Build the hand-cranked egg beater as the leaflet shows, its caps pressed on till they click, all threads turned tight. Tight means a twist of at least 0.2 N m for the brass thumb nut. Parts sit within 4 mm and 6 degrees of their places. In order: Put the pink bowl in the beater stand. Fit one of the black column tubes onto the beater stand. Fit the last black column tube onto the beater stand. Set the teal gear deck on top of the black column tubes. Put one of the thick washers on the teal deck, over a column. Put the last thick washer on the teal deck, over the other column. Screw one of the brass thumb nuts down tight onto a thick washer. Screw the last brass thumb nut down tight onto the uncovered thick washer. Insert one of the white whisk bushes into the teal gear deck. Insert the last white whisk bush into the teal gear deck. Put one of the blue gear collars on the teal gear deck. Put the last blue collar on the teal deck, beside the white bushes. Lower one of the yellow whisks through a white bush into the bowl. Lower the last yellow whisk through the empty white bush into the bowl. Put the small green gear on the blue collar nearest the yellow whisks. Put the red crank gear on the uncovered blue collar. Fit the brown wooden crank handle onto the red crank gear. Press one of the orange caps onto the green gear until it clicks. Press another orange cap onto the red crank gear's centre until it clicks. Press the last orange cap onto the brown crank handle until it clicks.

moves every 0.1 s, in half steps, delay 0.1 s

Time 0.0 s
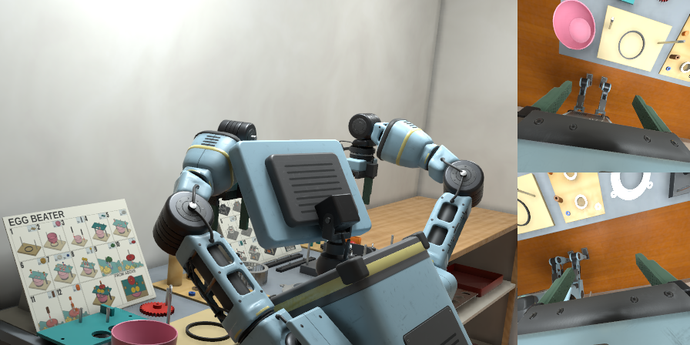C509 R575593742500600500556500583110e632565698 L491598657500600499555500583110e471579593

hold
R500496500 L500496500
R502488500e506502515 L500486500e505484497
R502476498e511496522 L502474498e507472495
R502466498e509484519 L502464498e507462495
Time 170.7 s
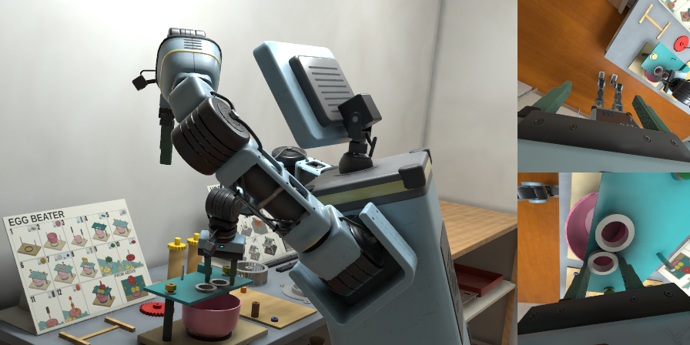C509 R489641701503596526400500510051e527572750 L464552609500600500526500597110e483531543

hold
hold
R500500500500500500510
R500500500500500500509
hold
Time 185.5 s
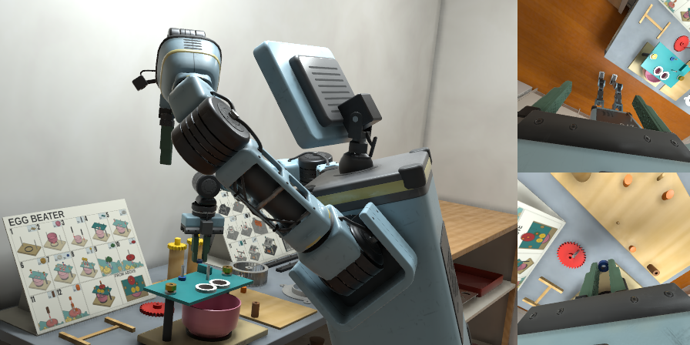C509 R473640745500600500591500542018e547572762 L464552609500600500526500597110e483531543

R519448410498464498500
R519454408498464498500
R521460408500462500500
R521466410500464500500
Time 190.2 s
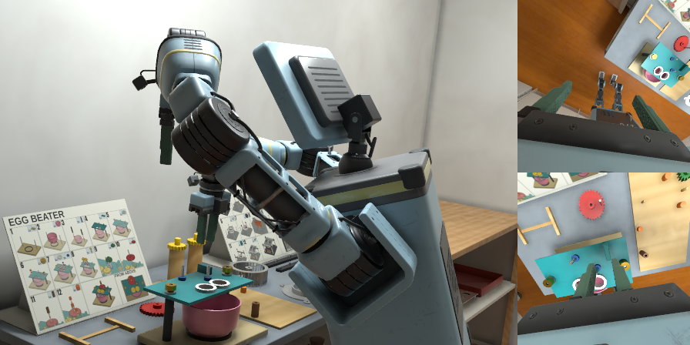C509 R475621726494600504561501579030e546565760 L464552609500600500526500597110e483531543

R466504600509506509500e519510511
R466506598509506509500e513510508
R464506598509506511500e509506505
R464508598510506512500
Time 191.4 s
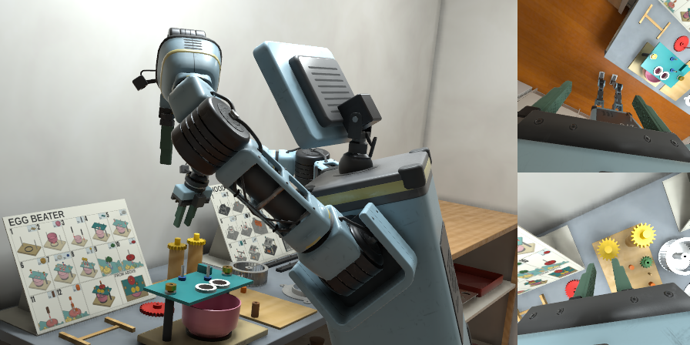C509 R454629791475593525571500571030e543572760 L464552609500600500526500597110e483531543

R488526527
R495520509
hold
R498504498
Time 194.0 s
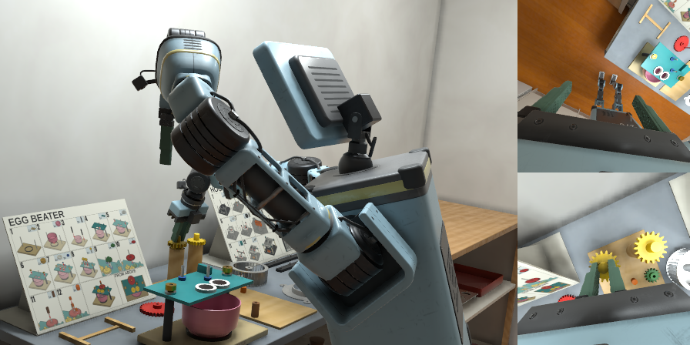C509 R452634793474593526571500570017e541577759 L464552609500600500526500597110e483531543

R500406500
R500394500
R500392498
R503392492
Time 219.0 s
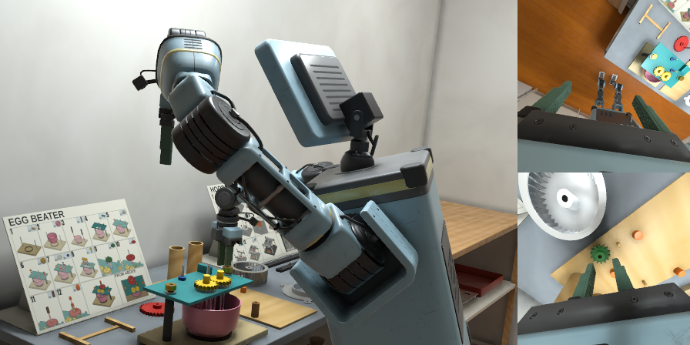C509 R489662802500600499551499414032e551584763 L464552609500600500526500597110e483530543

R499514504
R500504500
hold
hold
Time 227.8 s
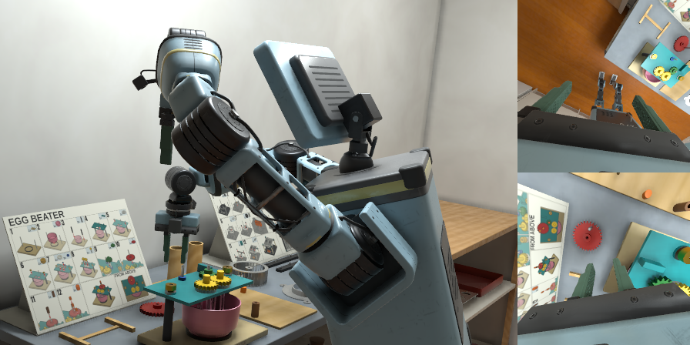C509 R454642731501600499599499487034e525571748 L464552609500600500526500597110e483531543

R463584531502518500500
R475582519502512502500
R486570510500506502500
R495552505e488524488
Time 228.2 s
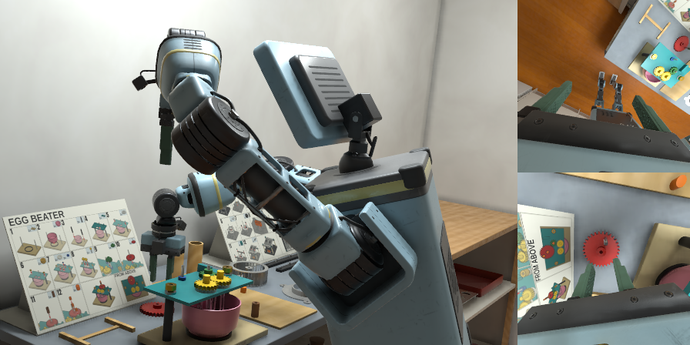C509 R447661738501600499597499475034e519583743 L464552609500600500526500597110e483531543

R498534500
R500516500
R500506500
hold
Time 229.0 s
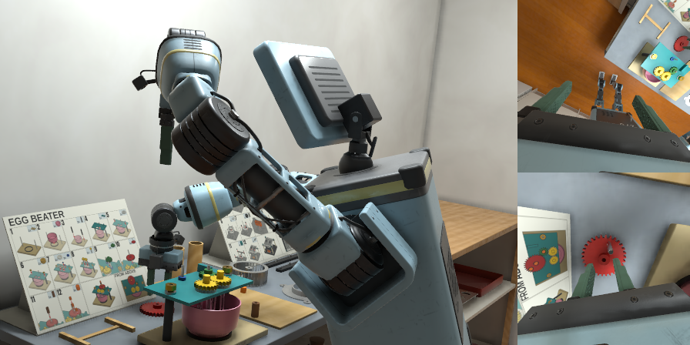C509 R447667738500600500597500475034e518585742 L464552609500600500526500597110e483531543

R500534500
R500522500
R500514500
R500510500
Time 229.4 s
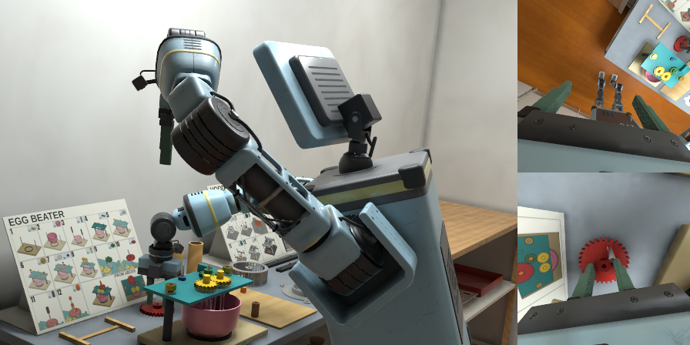C509 R447673738500600499597500475034e517589741 L464552609500600500526500597110e483531543

hold
hold
R500500500500502500466
hold
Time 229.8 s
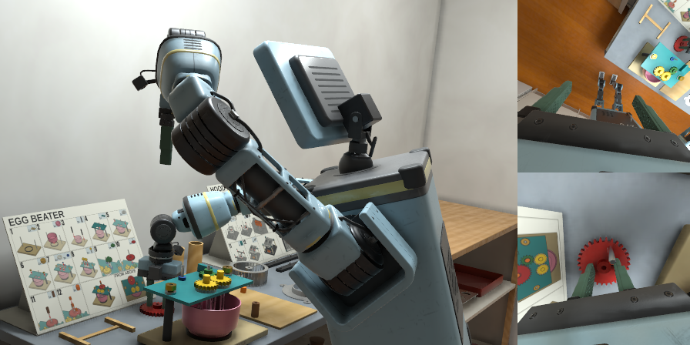C509 R447674738500600499597500474025e517589741 L464552609500600500526500597110e483531543

hold
hold
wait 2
R500474500502498500500
R502446500500496500500
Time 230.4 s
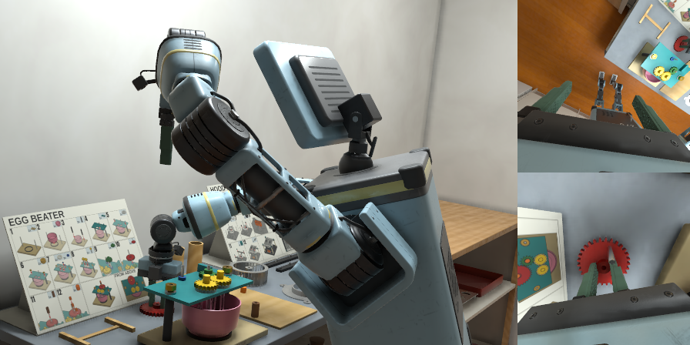C509 R447672738500600500597500475022e518588741 L464552609500600500526500597110e483531543

R503422496500488500500
R506412489500480500500e512446514
R509404481500466500500e516442514
R514404476500452498500e516448512
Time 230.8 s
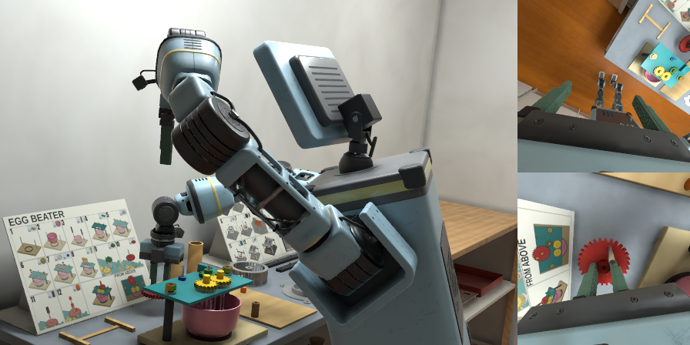C509 R448656736500600500599500486022e521577745 L464552609500600500526500597110e483531543

R516416472500440498500e515458510
R517426468498434500500e517464510
R519440468500434500500e513472508
R519450468500434498500e513478506
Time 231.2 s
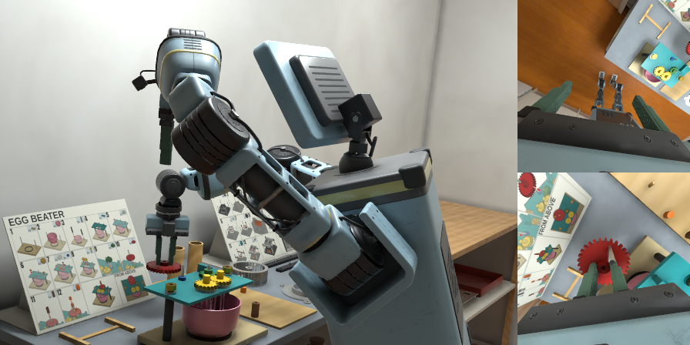C509 R452637729500600500592500538022e525569747 L464552609500600500526500597110e483531543

R517458466500432498500e506480501
R517466466500432500500e508484503
R517468468500432500500e508488503
R519474468500432498500e508492503
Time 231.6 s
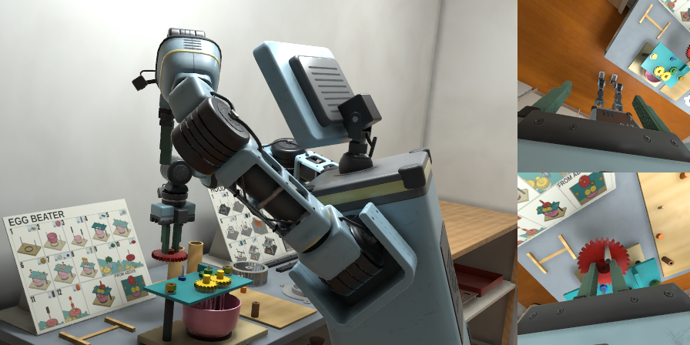C509 R455629722500600500566500575022e527565748 L464552609500600500526500597110e483531543

R519478468500432500500e504488501
R519484468500432500500
R517486468500434498500
R517490466500434498500
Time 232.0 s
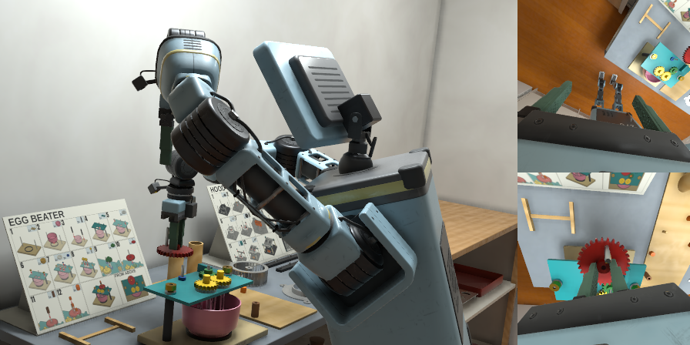C509 R459625714500600500513500599022e528564748 L464552609500600500526500597110e483531543

R519492466500432500500
R519496468498434500500e500500500
R516502470498438498500e498498498
R514508474500446500500e496502497
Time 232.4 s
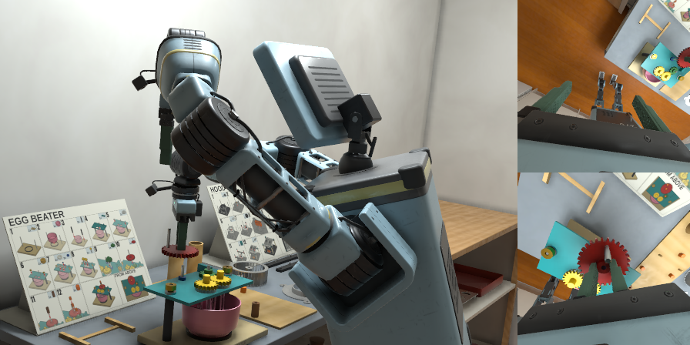C509 R463624707501600500463500593022e527564748 L464552609500600500526500597110e483531543

R511516481500462500500e494506497
R506518489500478500500
R503516496
R500508500500498500500
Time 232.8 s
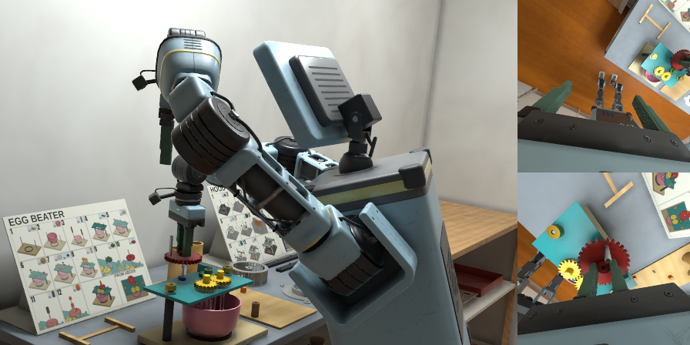C509 R465627704501600500446500584022e527565748 L464552609500600500526500597110e483531543

hold
hold
hold
R500500500500496500500
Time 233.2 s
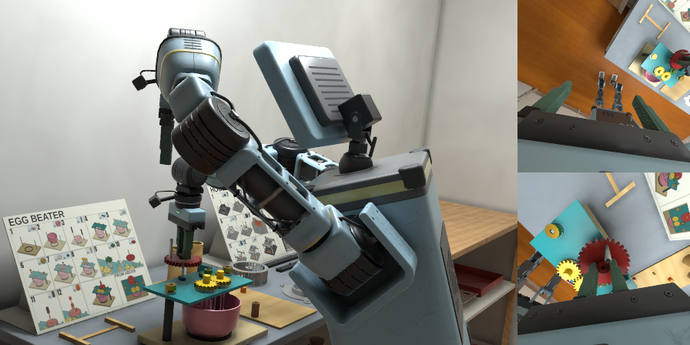C509 R465628704501600500446500584022e527565748 L464552609500600500526500597110e483531543

R500500500500488500500
R500502500500488500500
R500506500
R500510500
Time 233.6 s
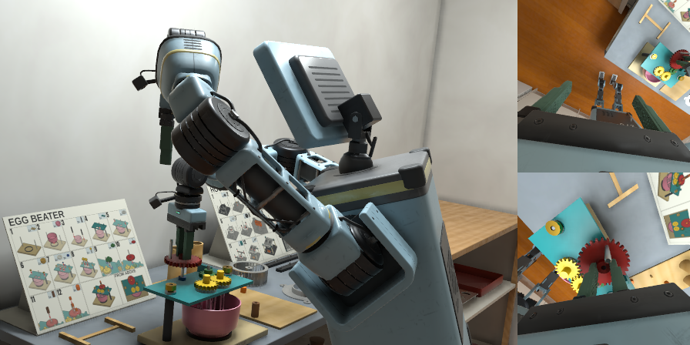C509 R465629704501600500440500580022e527566748 L464552609500600500526500597110e483531543

R500510500
R500510500
R500510500
R500510500
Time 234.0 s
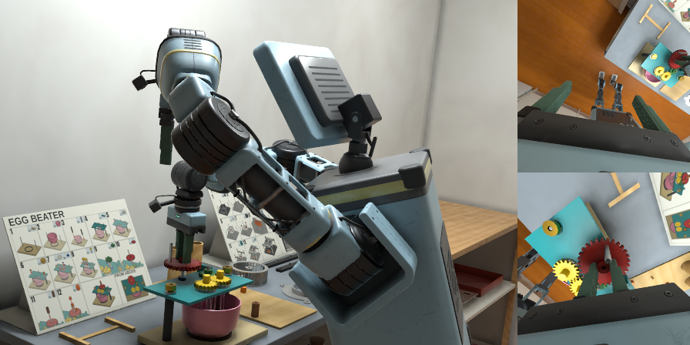C509 R465631704501600500440500580022e526567748 L464552609500600500526500597110e483531543

R500510500
R500512500
R500512500
R500510500
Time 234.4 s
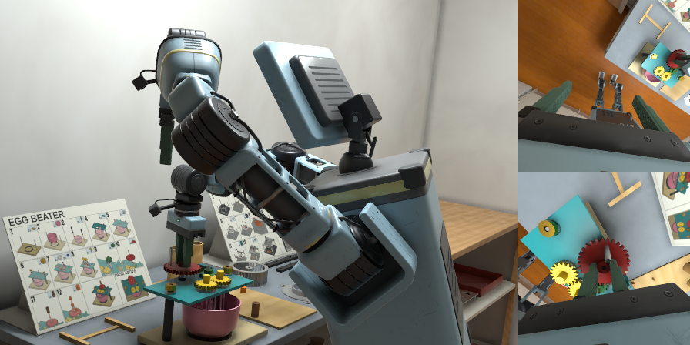C509 R465634704501600500440500580022e526568748 L464552609500600500526500597110e483531543

R500510500
R500510500
R500510500
R500510500
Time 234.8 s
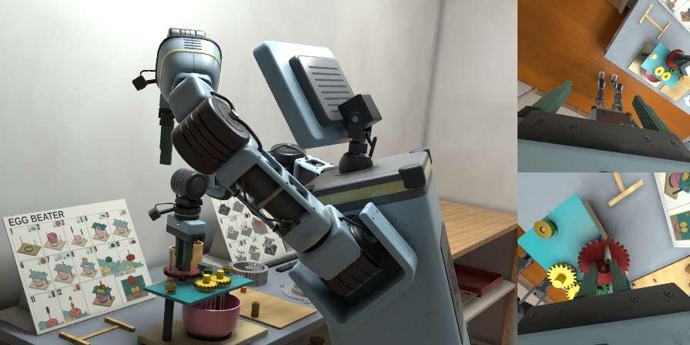C509 R465636704501600500440500580022e526570748 L464552609500600500526500597110e483531543

R500510500
R500508500
hold
hold
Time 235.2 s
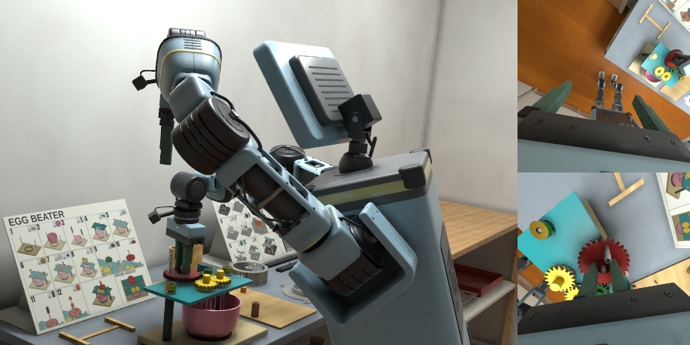C509 R465638704501600500440500580022e526570748 L464552609500600500526500597110e483531543

R500502500500500500510
R500502500500500500509
hold
hold
R500496500
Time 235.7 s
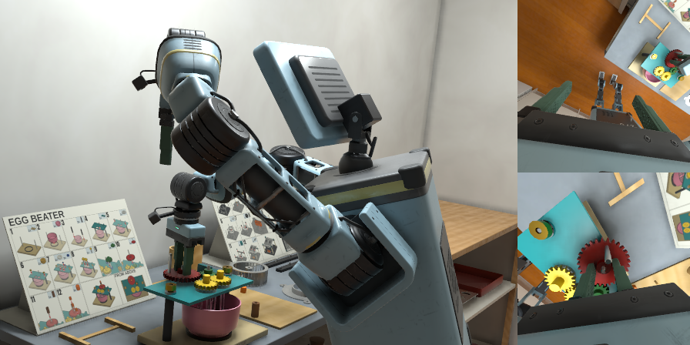C509 R465638704501600500440500580031e526571748 L464552609500600500526500597110e483531543

R502476500
R507456505
R529452520500504500500e531476521
R553462538500508500500e557476538
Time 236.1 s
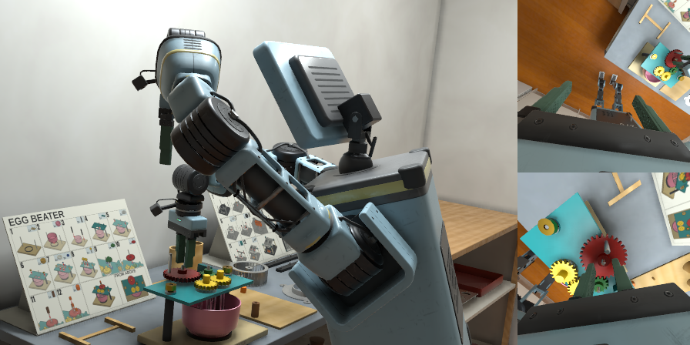C509 R469629707501600500442500581031e529567750 L464552609500600500526500597110e483531543

R570480550500508500500
R577496555500508500500
R579508556500510500500
R579516556500510500500
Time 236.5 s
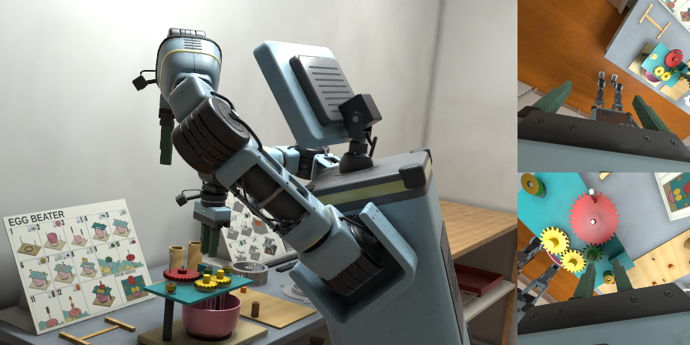C509 R486629719500600500448500585031e547568761 L464552609500600500526500597110e483531543

R577524555500510498500
R575532553498510498500
R574540551500510500500
R570546548500508500500
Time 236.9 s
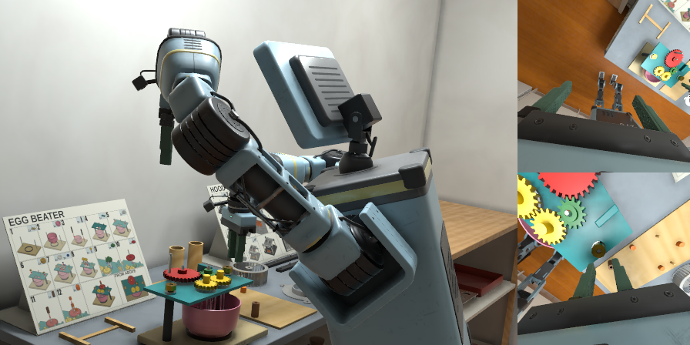C509 R503637730500600500454500589031e567574767 L464552609500600500526500597110e483531543

R563556543500508500500
R555566538500506498500
R537572527500504498500
R518572515500502500500
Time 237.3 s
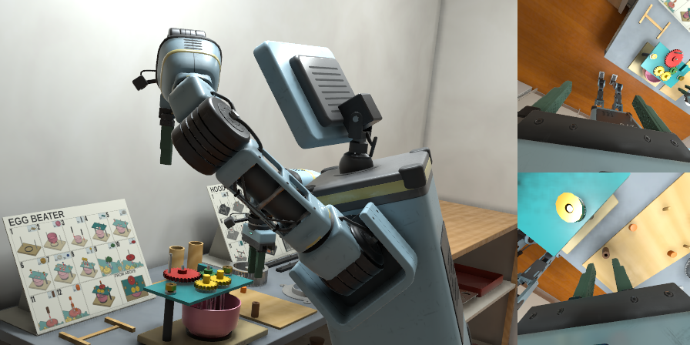C509 R514652737501600499458501591031e581581769 L464552609500600500526500597110e483531543

R507558505e496504499
R502542500
R498522500
R500510500
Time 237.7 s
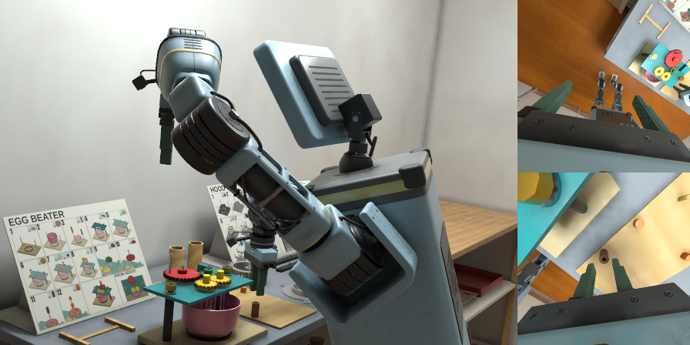C509 R514660737500600499458501591031e580582769 L464552609500600500526500597110e483531543

hold
hold
R500516502
R500536502
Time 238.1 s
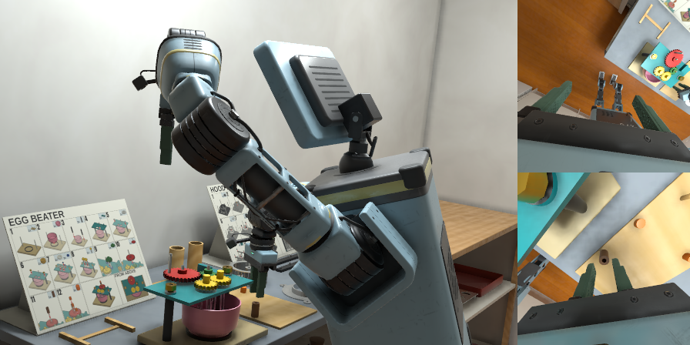C509 R514661737500600499458501591031e580582769 L464552609500600500526500597110e483531543

R500548502
R502548500
R502534500
R500516500
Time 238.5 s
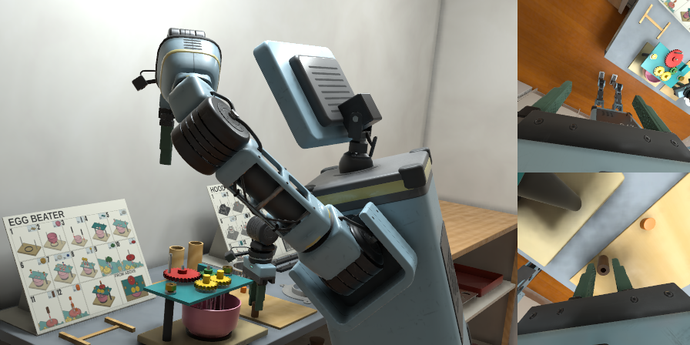C509 R514670738500600499458501591031e577584769 L464552609500600500526500597110e483531543

hold
hold
R500500500500500500469
hold
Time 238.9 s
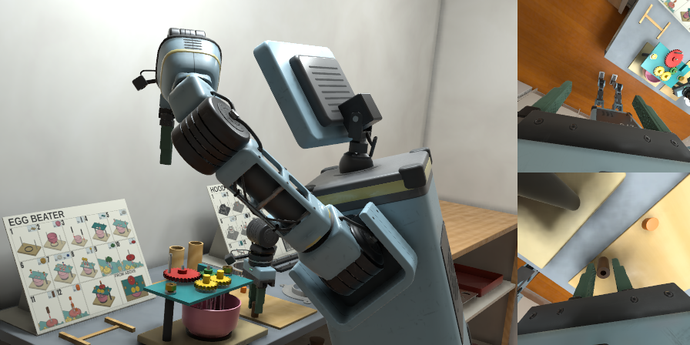C509 R514671738500600499458501591020e577584769 L464552609500600500526500597110e483531543

hold
hold
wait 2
R500474500
R500446500
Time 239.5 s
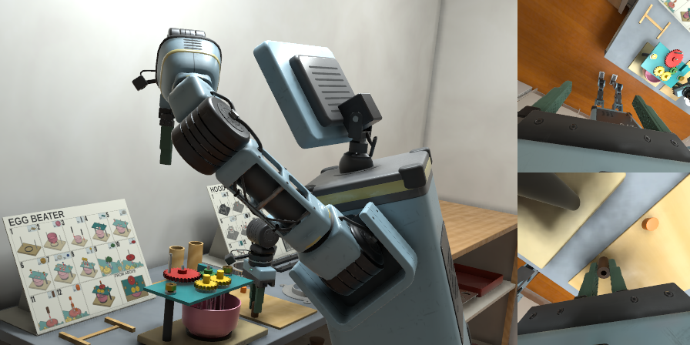C509 R514669738500600499458501591020e578584769 L464552609500600500526500597110e483531543

R498424498
R497412495
R485404490
R472404484e474474498
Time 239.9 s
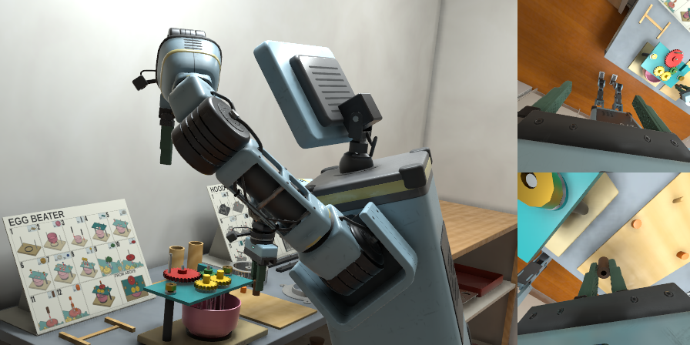C509 R512647736500600499458501591020e581581769 L464552609500600500526500597110e483531543

R457410474e452464497
R444418466
R435428461
R427438455
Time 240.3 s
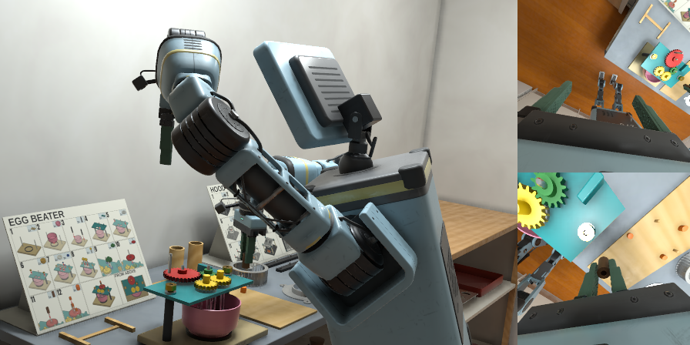C509 R499630729500600499458501591020e568573767 L464552609500600500526500597110e483531543

R422446453
R420454450
R418460448e411464459
R414466448e412462451
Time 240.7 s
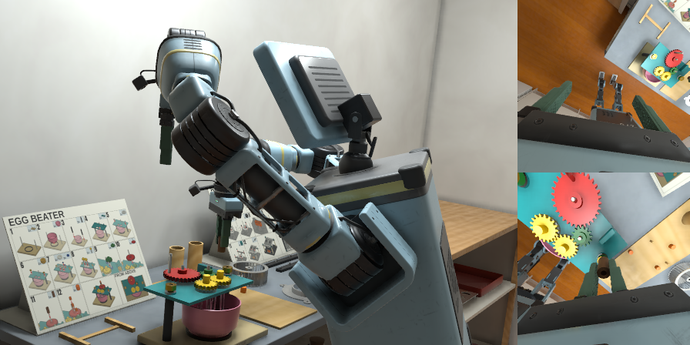C509 R483621719501600499458501591020e548565760 L464552609500600500526500597110e483531543

R412474447
R412482447
R418488450
R427496455
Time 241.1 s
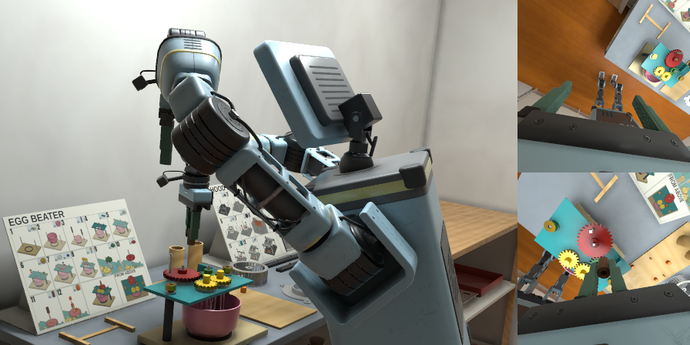C509 R464616708501600500458501591020e529561748 L464552609500600500526500597110e483531543

R452510471
R474522484
R491518495
R498510500
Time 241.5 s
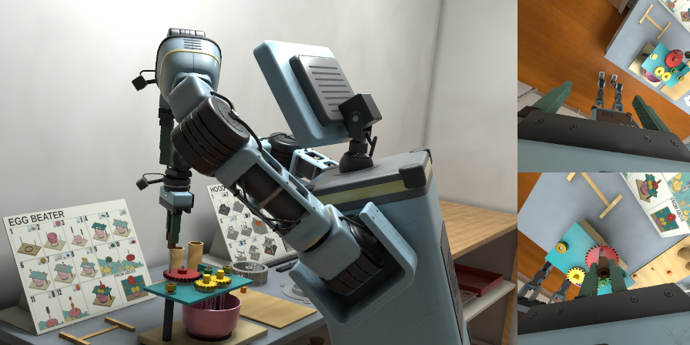C509 R456619704500600500458500591020e522562743 L464552609500600500526500597110e483531543

hold
hold
hold
R500502500
R500504500
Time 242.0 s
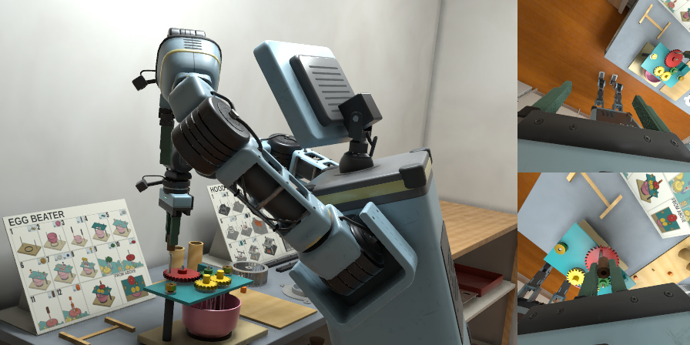C509 R456619704500600500458500591020e522563743 L464552609500600500526500597110e483531543

R500506500
R500508500
R500508500
R500508500
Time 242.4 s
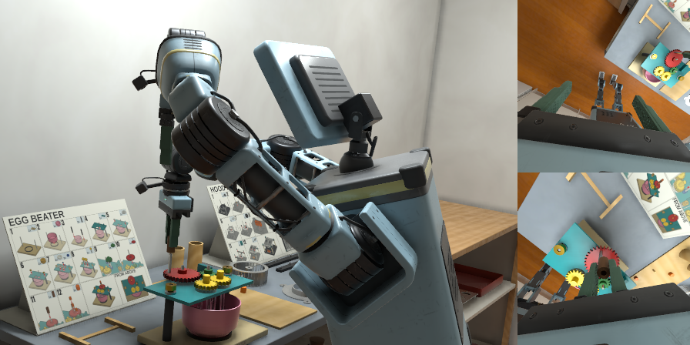C509 R456621704500600500458500591020e522563743 L464552609500600500526500597110e483531543

R500508500
R500510500
hold
R502508502
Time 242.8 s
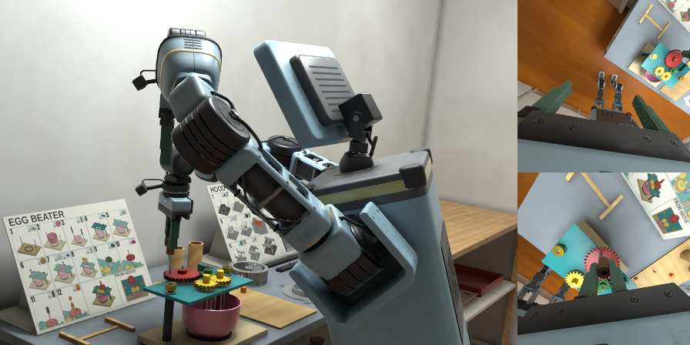C509 R456622704500600500458500591020e522564743 L464552609500600500526500597110e483531543

hold
R500500500500500500500
hold
hold
hold
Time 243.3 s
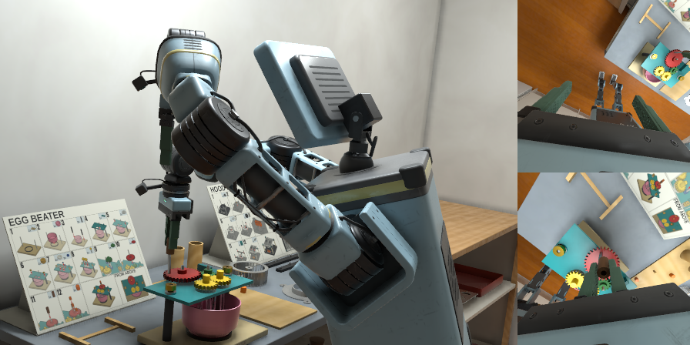C509 R456622704499600499458500591020e522564743 L464552609500600500526500597110e483531543

hold
hold
R502498502500500498500
R502496502
R500496502500500498500
